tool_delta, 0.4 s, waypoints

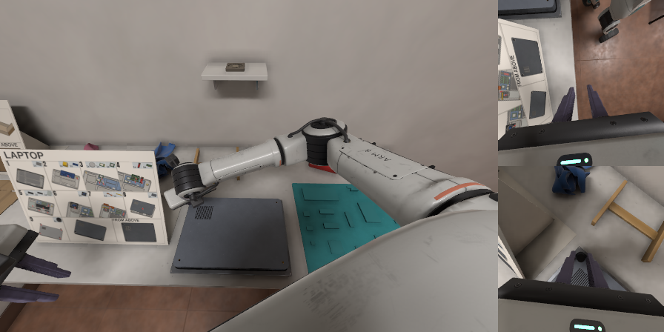R -193 520 328, -25 89 38, 84 0 54, 28. L -423 451 65, 0 100 0, 8 0 -100, 31. Base. Head -24 47. Camera 1368, 0 73 68, 100 0 0

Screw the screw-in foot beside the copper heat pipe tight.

R501500500517500465500 L500500500500500500501 B500500500
